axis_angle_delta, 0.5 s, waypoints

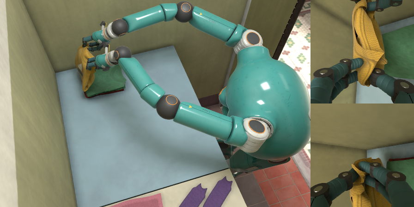R 831 -183 227, 77 -4 -64, -62 -32 -72, 0, tips 0 -12 145, 12 3 147, -12 8 145. L 776 -63 224, 72 -20 -67, -69 -34 -64, 0, tips 0 10 145, 12 -6 146, -12 -9 144. Base. Camera 345 819 1340, 9 -54 -84, -99 -14 -2

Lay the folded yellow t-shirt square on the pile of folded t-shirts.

right position: 0.3 -0.1 0.0; rotation: 0.30 -0.05 -0.95 0.8; gripper: 0.0; thumb: 0.0 2.5 -1.4; index: 0.0 -2.2 -1.3; middle: 0.0 -1.7 -0.8
left position: 0.3 0.0 0.0; rotation: 0.40 -0.58 -0.71 0.7; gripper: 0.0; thumb: 0.0 -2.4 -1.4; index: 0.0 1.9 -1.0; middle: 0.0 1.5 -0.7
base: 0.0 0.0 0.0
